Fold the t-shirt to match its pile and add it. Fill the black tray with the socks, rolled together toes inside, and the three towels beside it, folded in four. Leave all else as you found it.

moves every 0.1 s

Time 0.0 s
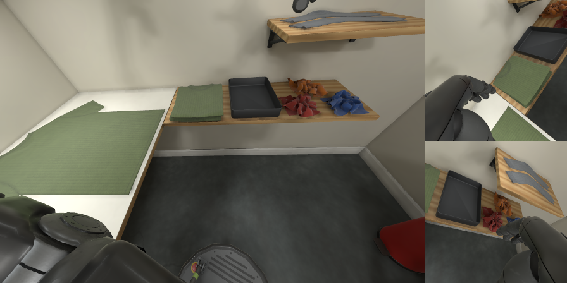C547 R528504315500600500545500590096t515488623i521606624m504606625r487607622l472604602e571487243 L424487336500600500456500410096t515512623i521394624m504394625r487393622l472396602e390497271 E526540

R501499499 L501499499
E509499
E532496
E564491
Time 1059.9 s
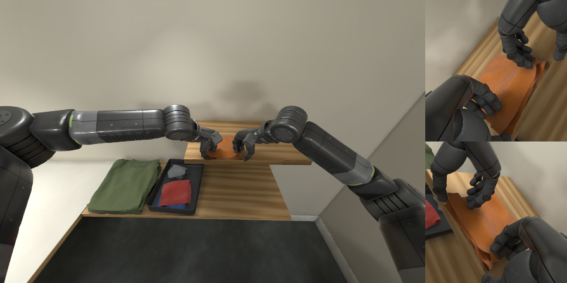C535 R526588352494599510451488586033t515523624i521571625m504570625r487571622l472573609e604577293 L496588354505599510450511414033t515477624i521429625m504429625r488429622l473427609e405537303 E500535

R499490499 L499490499
R499491499 L499491499
L500494499
hold
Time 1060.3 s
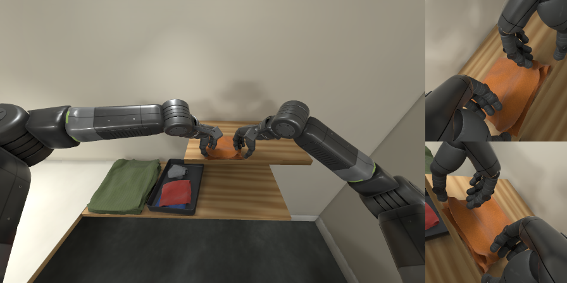C535 R526585352494599510451488586033t515523624i521571625m504570625r487571622l472573609e604575294 L495585354505599510450511414033t515477624i521429625m504429625r488429622l473427609e405536302 E500535

hold
hold
R500498498t500497500i500503500m500504500r500503500l500503500 L499498498t500503500i500497500m500497500r500497500l500497500
R500499497501501500500t500491500i500509500m500509500r500509500l500508500 L498498496501501499500t500509500i500491500m500492500r500491500l500492500
R501499496502501500500t500486500i500514500m500514500r500513500l500514500 L498499495502501498500t500514500i500486500m500487500r500488500l500486500
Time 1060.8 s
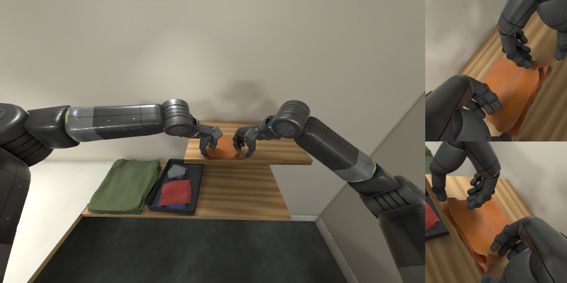C535 R526584352494599510451488586039t515520624i521574625m504574625r487575622l472576609e604575294 L495584354506599510450511414039t515480624i521426625m504426626r488425622l472424609e405536302 E500535

R500501496504500501500t500485500i500514500m500514500r500514500l501512500 L498501495504500497500t500515500i500486500m500486500r500487500l500486499
R501502497505500503500t500490500 L498502495505500497500r500490500
R501503497506500504500l501501500 L498503495506500497500
R501504497507500504500l500502499 L499505495507500496500
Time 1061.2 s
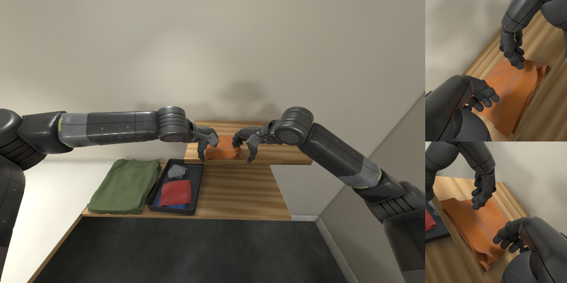C535 R527585351491598517452481585067t515506624i521588625m504588625r487588622l473588609e606577291 L495585352510598516450519416067t515494624i521412625m504412626r488412622l472410608e402538301 E500535

R501507497508500505500 L498507495508500495500l500499500
R501509497509500505500 L497509496509500495500
R500510497509500505500 L498511495509500495500e490515497
R500511497508500504500 L498512495508500495500l500501501
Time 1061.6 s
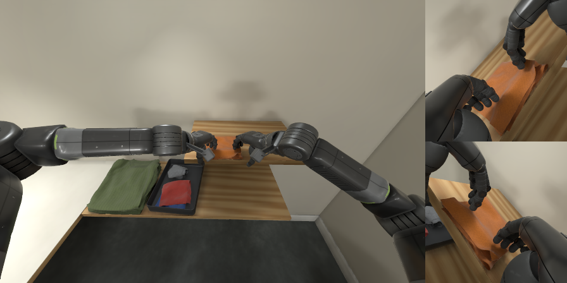C535 R527589351485595528453468582068t515505624i521588625m504588625r487588622l473590608e610583285 L495589352516595528452532418068t515495624i521412625m504412625r488411622l472409608e398543300 E500535

R501513496507500504500 L498512495507500496500
R501511496505500503500 L498511497505500497500l500501500
R501509497503500502500 L500509498503500498500
R500506499502500501500 L500507498l500498499
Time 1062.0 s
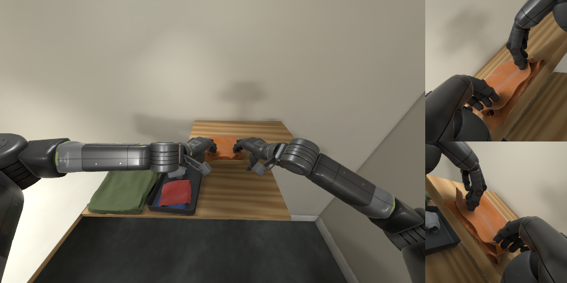C535 R527593350481592535455460580068t515505624i521588625m504588625r487588622l473590608e613587280 L494593351520592534453540421068t515495624i521411625m504411625r488411622l473413610e395550299 E500535

R499504499 L499504499
hold
L499501499500500500500
R500501498501500501500 L500502497502500499500
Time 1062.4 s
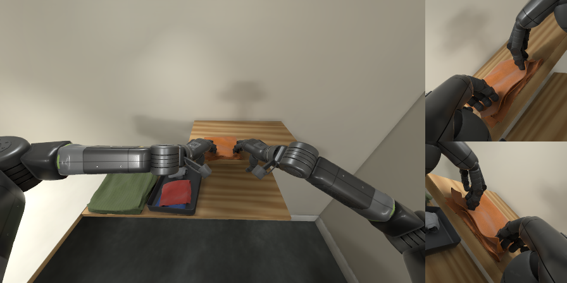C535 R527594350480591536455459579068t515505624i521588625m504588625r487588622l473590608e613588279 L494594351521591535454541421069t515495624i521411625m504411626r488411622l473413610e395551299 E500535

R500502496503500502500 L500502496503500498500i500502500
R500502494505500503500 L500503495505500497500
R500502494506500503500 L499503494506500497500
R500503494506500503500 L499504493506500497500m500501499
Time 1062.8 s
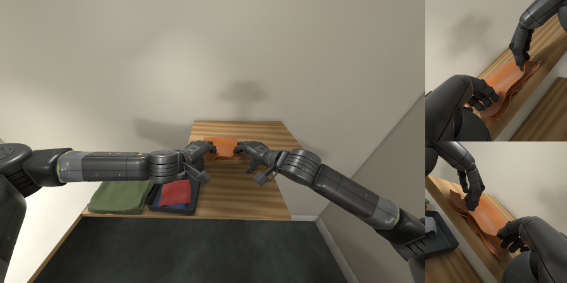C535 R527595349478589540456454577069t515505624i521589625m504589625r487588622l473590608e615590275 L495595350524589540455546424069t515495624i521411625m504411626r488411622l473413610e394555298 E500535

R499503493507500504500 L500504492506500496500i500503500m500502499
R499503493508500504500i501499500 L500504493507500496500
R499503493508500505500e505508484 L500504493508500496500
R500503493507500504500 L500504493508500496500
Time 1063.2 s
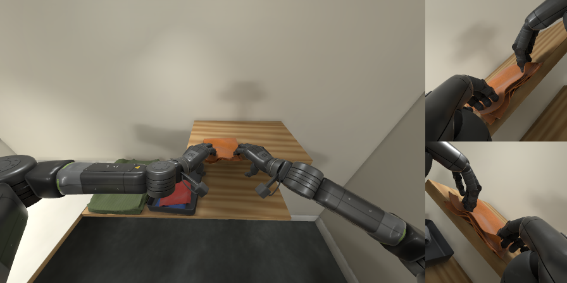C535 R527596347472582550460443571069t515505624i521589625m504589625r487588622l473590608e617594270 L495596348529582549458557429068t515495624i521411625m504411625r488411622l473413610e392562297 E500535

R499503493507500504500 L500504493507500495500m500501501e497514496
R499503494507500504500 L500504493506500496500i501503501e497514496
R499502494507500504500i500499500 L500503494506500497500m500502501e497514496
R499502494505500503500 L500503494506500497500e498514496
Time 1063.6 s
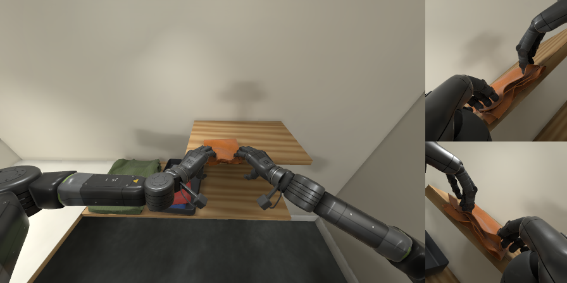C535 R526598345468575557463434566069t515505624i522589625m504589625r487588622l473590608e617598264 L495597346533575557462566435069t515495624i521411626m504411626r488411622l473413610e391568295 E500535

R500501495504500502500 L500502495504500497500e498511496
R500501497503500501500 L500502497e499507498
Ri499499500 L500501499501501499500e500503498
Li500503500m500502499
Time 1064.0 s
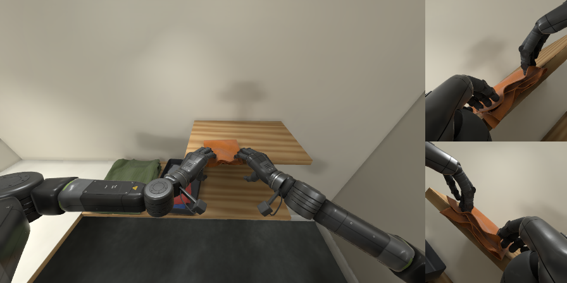C535 R526598344466572561464431563069t515505624i521589625m504589625r487588622l473590608e617600261 L495597345536572560464570438068t515495624i521412626m504412626r488411622l473413610e390571295 E500535

hold
Ri500498501m500499501 Li499503500m500501499
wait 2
R500500501m500499500
hold
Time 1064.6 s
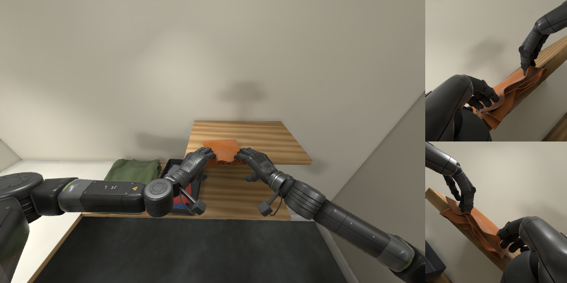C535 R526598345466572561464431562068t515505624i521588626m504589626r487588622l473590608e617600261 L495598345536572560463570439068t515495624i521412626m504412625r488411622l473413610e390571294 E500535

hold
Rm500499499 Li500502500m500500501
Ri500499499
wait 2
Li501502500
hold
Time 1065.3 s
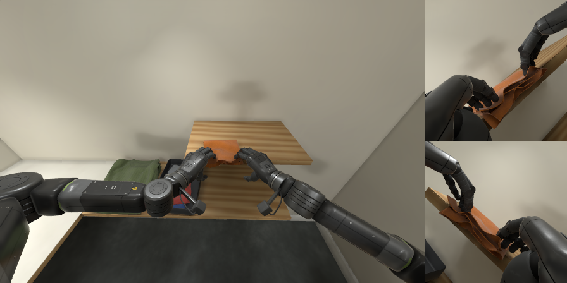C535 R526598345466572561464431563068t515505624i521588625m504588625r487588622l473590608e617600261 L495598345536572560463570439068t515495624i521412625m504411626r488411622l473413610e390571294 E500535

R500499500500500501500t500506500i500493500m500495500r500495500l500492501 L500501500500499500500t500494500i500505500m500505500r500504500l499501499
R500500502502500502500 L500501502502499500500l499501499
R499500503503500503500m500495500r500495500 L500501504503499499500m500505500r500504500
R499500504504500503500t500505500i500494500m500495500r500495500l500496500 L500501504504499498500t500495500i500505500m500505499r500505500l499498499
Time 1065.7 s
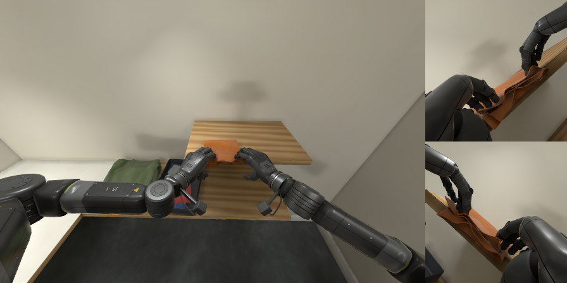C535 R526598346464569563466428560059t515511624i521584625m504584625r487583622l473582609e616602260 L495598346536569562465572441060t515489624i521414625m504415626r488415622l473417611e390572295 E500535

R498500504504500503500t500504500i500494500m500495500r500495500l500496500 L500501504504499498500t500496500i500505500m500505500r500505500l499497498
R498500504504500502500t500504500i500494500m500495500r500495500l500496500 L501500505504500497500t500496500i500505500m500505500r500505500l499496498
R498500504504500502500t500504500i500495500m500495500r500495500l500496500 L501500505504500497500t500496500i500505500m500505500r500505500l499492498
R498499504504500502500t500504500i500495500m500495500r500495500l500496500 L501500504504500498500t500496500i500505500m500505500r500505500
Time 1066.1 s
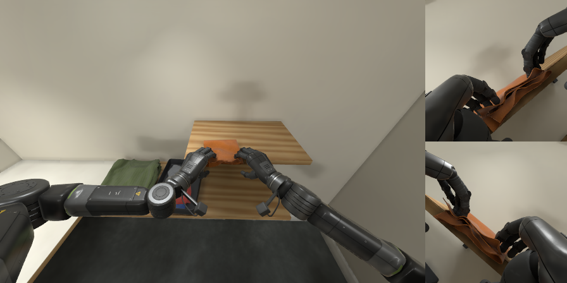C535 R526597347462564567468423556049t515516624i521579625m504579625r487577622l473577609e615605259 L496597348539564567468577445050t515484624i521418625m504419625r488422622l473414610e391576294 E500535

R499499503504500503500t500504500i500495500m500495500r500495500l500496500 L501499503504500498500t500496500i500505500m500505500r500505500
R499499503505500503500t500504500i500495500m500495500r500495500l500496500 L501499503504500497500t500496500i500505500m500505500r500505500
R498499502504500502500t500504500i500496500m500496500r500495500l500496500 L501499503504500497500i500505500m500505500r500506500
R498498502503501502500t500504500i499496500m500495500r500495500l500495500 L501499503t500497500i500505500m500505500r500506500
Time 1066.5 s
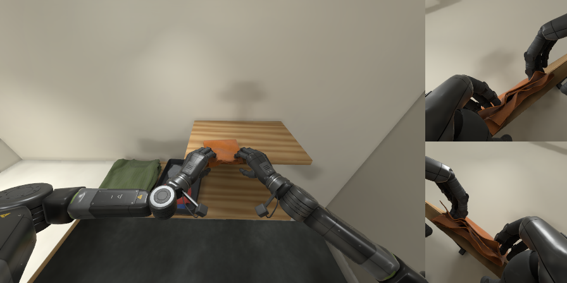C535 R525597348460559570471419551039t515520624i521575625m504574625r488571622l472572609e612609257 L497597349541559570470581449041t516480624i521424625m504425625r488428622l472410609e391579293 E500535

R498498502502501501500t500504500i500496500m500496500r500495500l500495500 L501498503502500499500t499497500i500505500m500505500r500506500
R498498502502500501500t500504500i500496500m500496500r500495500l500495500 L500498502502500499500t499497500i500505500m500505500r500506499
R499497501502500501500t500504500i500496500m500495500r500495500l500495500 L500498502t500497500i500505500m500505500r500506499
R499497501t500504500i500496500r500495500l500495500 L501498502t500497500i500505500m500505500r500506500
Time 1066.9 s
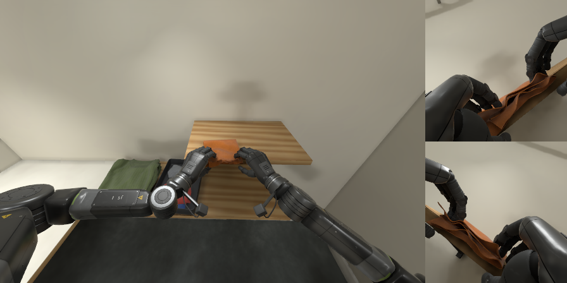C535 R525596349459557572472418549032t515524624i521571625m504570625r488565622l472567609e610611256 L497596350541557571471582451034t515477624i521428625m504429625r488433622l472410609e391580293 E500535

R498496500500500500500t500504500i500496500m500495500r500494500l500495500 L501497501t500497500i500505500m500505500r500505500
R498496500499500499500t500504500i500496500m500495500r500494500l500494500 L501497500499499500500t500496500i500506500m500505500r500505500
R499495499497500498500t500504500i500496500m500495500r500494500l500494500 L501496500497500501500i500506500m500505500r500506499
R499495499495500497500t500505500i500495500m500495500r500494500l500494500 L501495500495500503500t500496500i500506500m500506500r500506499
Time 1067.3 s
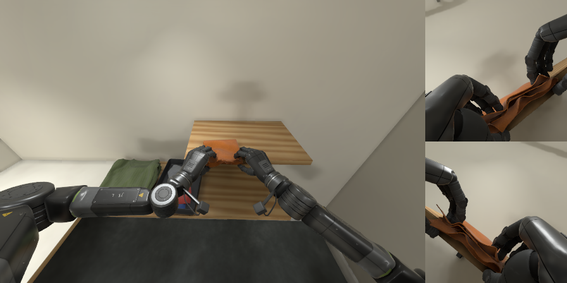C535 R524594349460559570471419552021t515529624i521566625m504565626r487557622l472559609e611610258 L497594350541559570470581449024t515473624i521434626m504435626r488439622l472410609e392579294 E500535

R498494499494500497500t500505500i500495500m500495500r500494500l500494500 L501494499494500504500t500496500i500507500m500506500r500506500
R498493499494500497500t500505500i500495500m500495500r500494500l500494500 L501494498493500504500t500496500i500507499m500506499r500505500
R498493499494500496500t500505500i500495500m500494500r500494500l501494500 L501494498493500504500t500496500i500508499m500507499r500505500e502480507
R499493499493500496500t500505500i500495500m500494500r500494499l501495500 L501493499493500504500t500496500i500507499m500506499r500506499
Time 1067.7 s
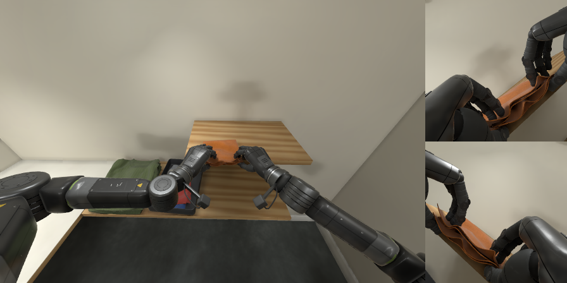C535 R524592349463566565468425558009t515535625i521560625m504559626r487550622l472552610e613604263 L498593349537567564466574442013t515469624i521441626m504441626r488445622l472410609e392572296 E500535

R499494499494499497500t500505500i500495500m500494500 L501494499495500503500t500496500i500506500m500506500r500506500
R499496498496499498500t500505500i500495500m500494499e504486509 L500496499496500502500t500496500i500506500m500505500r500505500
R499497498498500498500t500506500i500494500m500493499r500499500 L500497498t500495500i500506500m500506500r500505500
Rt500507500i500493500m500493499 L500497498t500494500i499508499m500507499
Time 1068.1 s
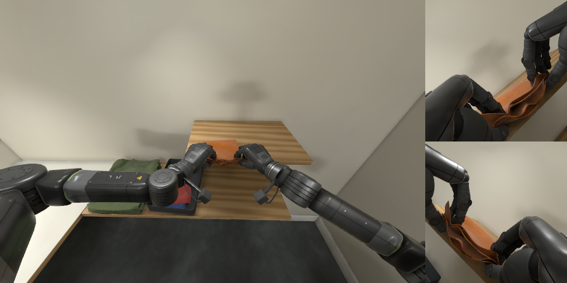C535 R524591349465571561465429562004t515537626i522557627m504554627r487547621l473549610e615599267 L498591349535571561464571439007t515467625i522445627m504445627r487451622l472410609e393567297 E500535

R500498498i499491499m500493499 Lt500493499i499509498m500507499
Rt500507498i499493498m500496498 Lt500495498i499506498m500504498
Rt501517494i499489496m500493496 Lt501485496i499510497m500506497
Rt502527491i499486495m501491495 Lt502477492i499515495m501508496
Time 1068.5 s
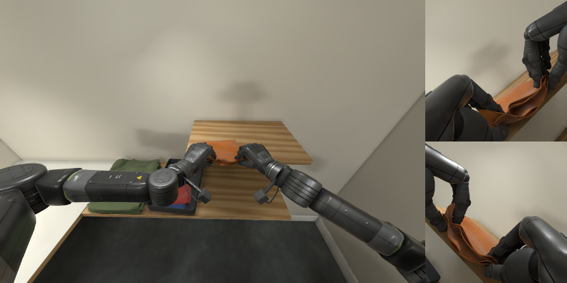C535 R524591348465571561465429562003t515535626i521553626m503554627r487547621l473549610e615598268 L498591349536571561464571439004t515466625i521446627m504447627r487452622l472410609e393567297 E500535

Rt503533488i498484494m501489495 Lt502472489i498518493m501510495r500501500l501501500
R499500499
hold
Ll500502500
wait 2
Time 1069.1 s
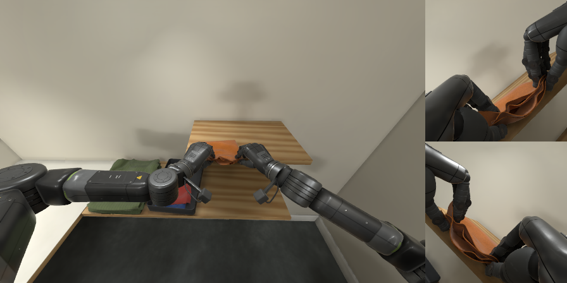C535 R523591348465571562465429562002t514537626i518555627m504554628r487547621l473549610e615598268 L498590349536570561464571439002t514465625i517447626m504448626r487452622l473414609e393567298 E500535

Ll500501500
Ll500501500
Ll500502500
hold
hold
Ll500501500
hold
Ll500501500
Ll500501500
Ll500501500
Ll500501500
Ll500501500
Ll500501500
Ll500501500
Ll500501500
Ll500501500
Ll500501500
Ll500501500
Ll500501500
Ll500501500
Ll500501500
Ll500501500
Ll500501500
Ll500501500
Ll500502500
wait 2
Ll500502500
hold
R500498500499500500500 L498499499499500501500
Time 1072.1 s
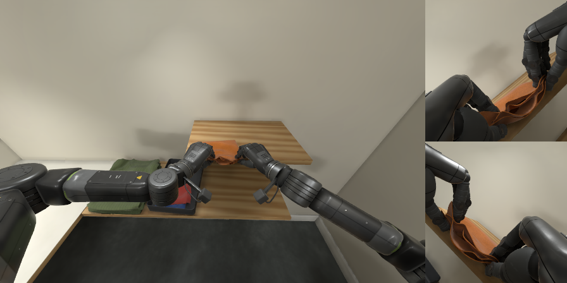C535 R523591348465571562465429562002t514537626i518554627m504554628r487547621l473549610e615598268 L498590349536570561464571439002t514464625i517447626m504448626r487452622l472423609e393567298 E500535

R500491499498500499500 L499492499498500501500l500502500
R500481499498500498500 L499483499496500502500
R499470498497500497500i501483493 L499472498495500503500
R498463497495500497500 L499463497493500504500l500502500e500460502
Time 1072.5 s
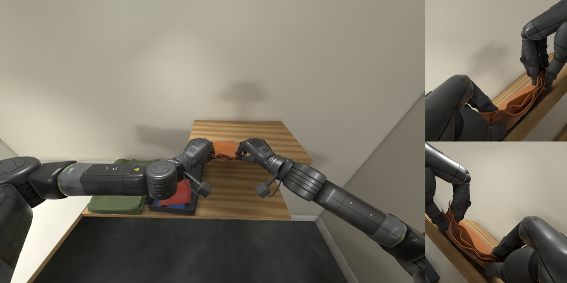C535 R524584348467573559464432564002t514537626i518554626m504554628r487547621l473549610e615593272 L498585349534574558462567436001t514464625i517447626m504448626r487453622l472425609e393561298 E500535

R497460496494500497500 L498459497492500505500e501455500
R496461495494500496500 L497460496491500505500e502454498
R493464495494500496500 L495464495491500506500l501502500
R489468493495500497500 L491467493491500505500
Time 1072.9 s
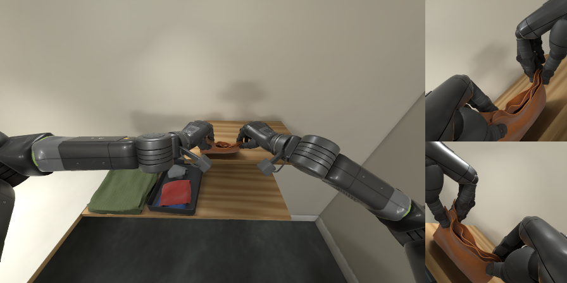C535 R522570347470580553461440569001t513538626i516555627m504554628r487547621l473549610e613583282 L497570347528583549458556429001t514464625i517447626m504448626r487453622l472427609e393544297 E500535

R482471489496500498500 L484471490492500504500
R476474486497500498500 L476474487493500504500l500501500
R469477485497500498500 L470477486493500504500
R466483486 L467483487494500504500
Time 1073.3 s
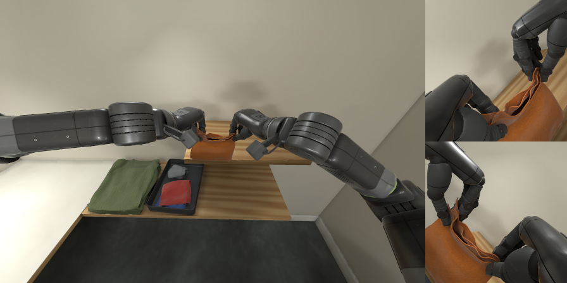C535 R515561343472583549459444572001t513538626i516555627m504554628r487547621l473549610e604576294 L490561343524588541455548424001t514464625i517447626m504448626r487453622l473429609e388535290 E500535

R466491489499500499500 L466491490495500503500l500501500e478495474
R467499492499500499500 L467499492495500503500
R468505493e471496517 L468506493496500502500
R468511493 L468511494497500502500l500501500
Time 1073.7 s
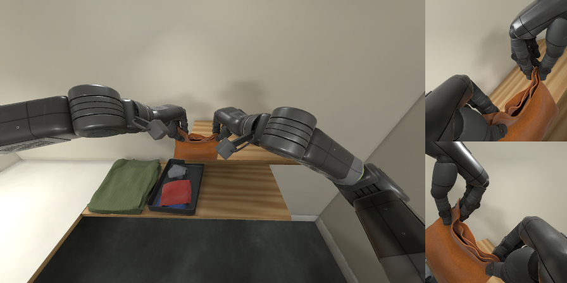C535 R500559339473584547459446573001t513538626i516555627m504554627r487547621l473549610e591573303 L475559340520592534453540421001t514464625i517447626m504448626r487453622l473430609e379535280 E500535

R468516493 L467515494497500502500
R468518494 L468518494497500502500l500501500
R469520495 L469521495497500502500l500501500
R471522496 L471522497
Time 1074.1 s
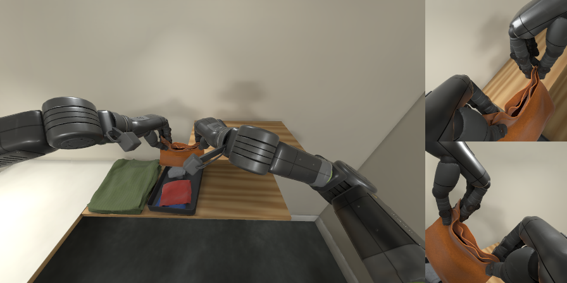C535 R487566337473584547459446573001t513538626i516555627m504554628r487547621l473549610e580576307 L462567338518593531452536420001t514464625i517447626m504448626r487453622l472431609e371542270 E500535

R473523497 L473522498498499501500l500501500
R476523498501500501500 L476523498l500501500
R479524498e485513500 L478524499499500501500
R480526498502500501500 L479526499l500501500
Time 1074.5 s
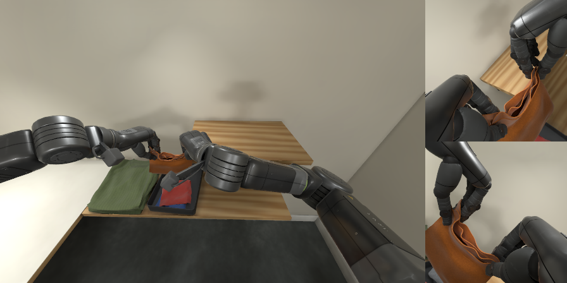C535 R478575337473584547459445573001t513538626i516555627m504554628r487547621l473549610e572582308 L453575337517594529453534419001t514464625i517447626m504448626r487453622l472432609e367549261 E500535

R481528498502500501500 L480528499l500501500
R481530498 L481530499
R483532499501500501500 L482531499l500501500
R484532499502500501500 L483532499l500501500
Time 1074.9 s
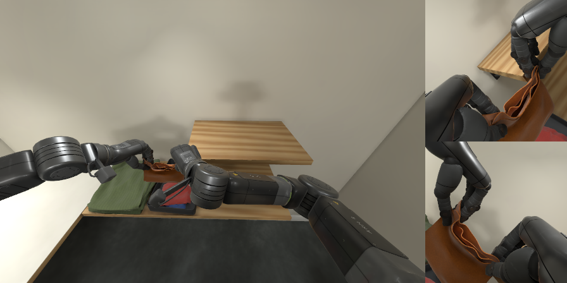C535 R470587337472583549459444572001t513538626i516555627m504554628r487547621l473549610e567589306 L445587338517594529452533419001t514464625i517447626m504448626r487453622l472432609e364554254 E500535

R487532499502500501500e493518492 L486532499
R488533499502500501500e494517492 L488532499l500502500
R490533499502500502500e496518491 L489532500501500500500
R491533500503500502500 L490533501
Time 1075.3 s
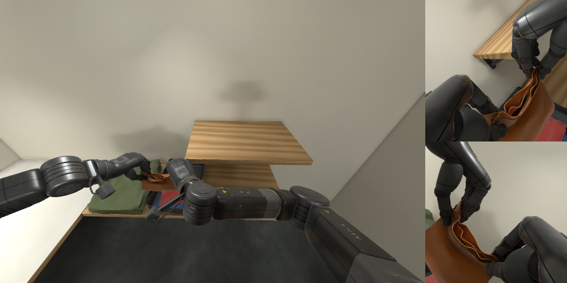C535 R463602337471581551460441570001t513538626i516555627m504554628r487547621l473549610e564597303 L438602338517594529452534419001t514464625i517447626m504448626r487453622l472434609e363557250 E500535

R492533502503500502500 L491534502501500499500l501502500
R493533503503500502500 L493532503502500499500
R496530503 L494529503
R497524502502500501500e499510493 L496524503l500501500
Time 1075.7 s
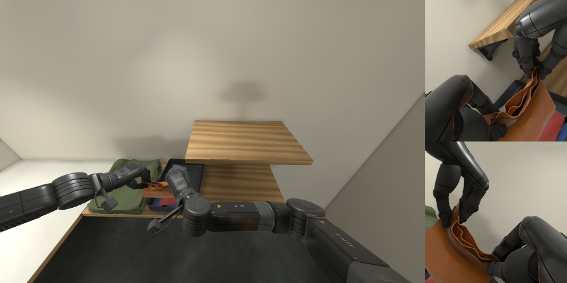C535 R460615338469578554462438568001t513538626i516555627m504554628r487547621l473549610e564605298 L435615339518593531453536420001t514464625i517447626m504448626r487453622l472436609e363559250 E500535

R499518502502500501500 L498517502l500501500
R500511501 L500511501501499500500
R501506500 L501505500l500502500
hold
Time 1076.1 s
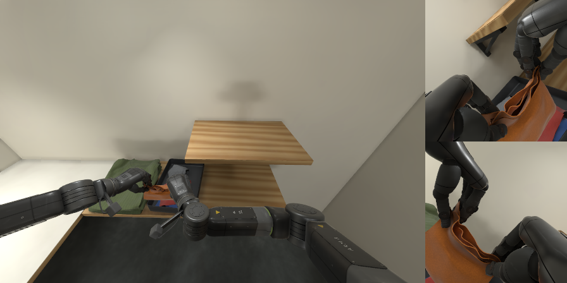C535 R459621339468577555462436567001t513538626i516555627m504554628r487547621l473549610e564607296 L434621340518593532453537420001t514464625i517447626m504448626r487453622l472437609e363561251 E500535

hold
Ll501502500
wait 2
Ll500502499
hold
R502498499 L502499499
R503497499 Le500496501
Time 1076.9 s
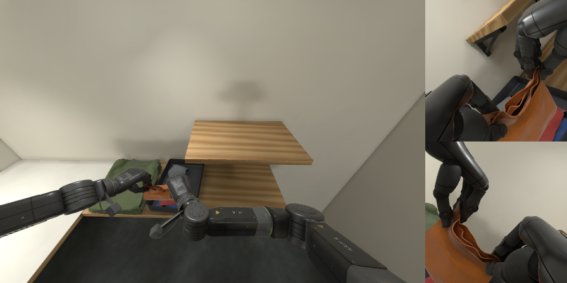C535 R459621339468577555462436567001t513538626i516555627m504554628r487547621l473549610e564607296 L434621340518593532453537420001t514464625i517447626m504448626r487453622l472441609e363561251 E500535

hold
R502499500
hold
hold
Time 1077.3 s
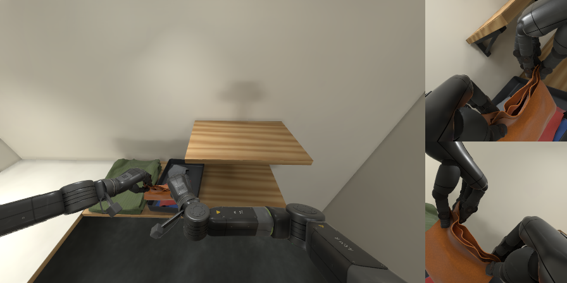C535 R459621339468577555462436567001t513538626i516555627m504554628r487547621l473549610e564607296 L434621340518593532453537420001t514464625i517447626m504448626r487453622l472441608e363560251 E500535

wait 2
R502501504501500501500 L502501504500501500500
R503505509502500501500 L503504509
R505509515502500501500 L504507515500501500500
R505511518503500501500 L505509519500501500500
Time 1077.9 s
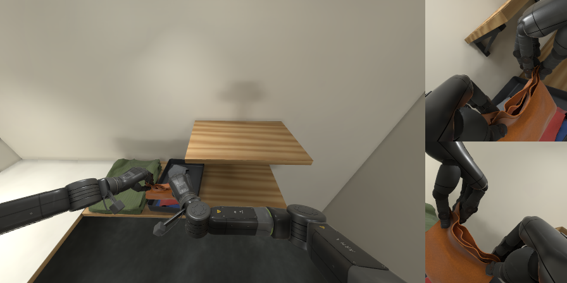C535 R460622342468576556462435566001t513538626i516555627m504554628r487547621l473549610e565607296 L435622343519593531452537420001t514464625i517447626m504448626r487453622l472441608e364561255 E500535

R505511520503500502500e503500500 L505510521500502500500
R505511521503500502500 L505510521
R504509521503500502500 L504509521501501500500
R504509521503500501500 L503508521501501500500
